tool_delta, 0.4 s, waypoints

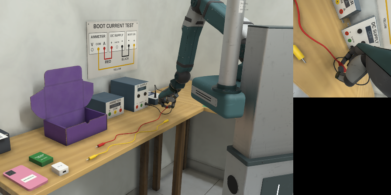R 132 503 1505, 24 92 30, -85 5 53, 1, tips 18 35 106, 18 57 108, 6 43 68. Base. Camera 544, 1 28 96, 100 -3 0

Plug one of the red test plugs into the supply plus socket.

R503522478505486463499t500502499i500498499m500500501 B500500500
